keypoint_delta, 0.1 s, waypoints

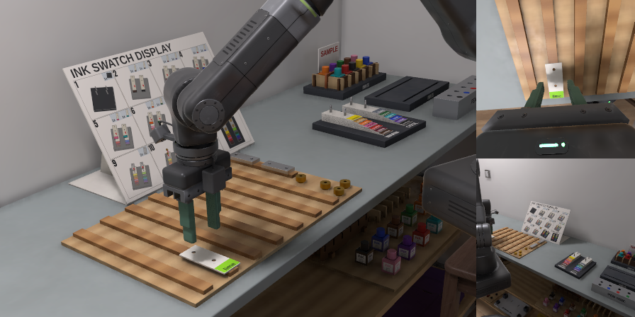R -80 495 935, 0 100 1, 64 -1 77, 47. Base. Camera 566, -2 37 93, 100 4 0

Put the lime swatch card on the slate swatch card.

R499526498500500499500500499 B500499500
